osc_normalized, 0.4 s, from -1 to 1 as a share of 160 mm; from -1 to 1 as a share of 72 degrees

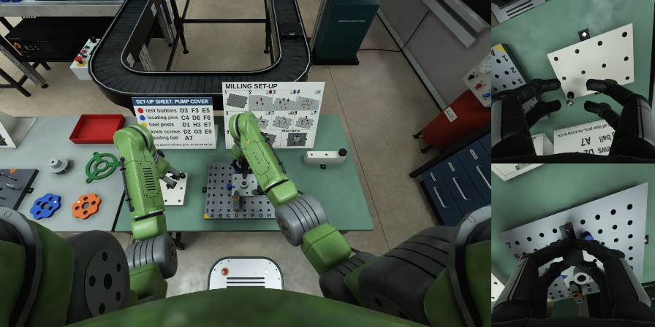R 501 5 89, 0 0 -100, -27 -96 0, 4, tips 20 -9 145, 18 11 146, -18 10 145, -18 -10 146. L 427 301 119, 0 0 -100, 34 94 0, 34, tips 19 25 131, 18 -25 130, -18 -26 131, -18 25 131. Base. Head 0 60. Camera 101 2 814, 50 0 -87, 0 -100 0

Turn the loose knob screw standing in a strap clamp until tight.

[-0.002, -0.005, -0.007, 0.000, 0.002, -0.690, 1.00, 0.000, 0.000, 0.000, 0.000, 0.000, 0.000, 0.000, 0.000, 0.000, 0.000, 0.000, 0.000, 0.000, 0.000, 0.000, 0.000, 0.000, 0.000, 0.47, 0.000, 0.000, 0.000, 0.000, 0.000, 0.000, 0.000, 0.000, 0.000, 0.000, 0.000, 0.000, 0.000, 0.000, 0.000, 0.000, 0.000]
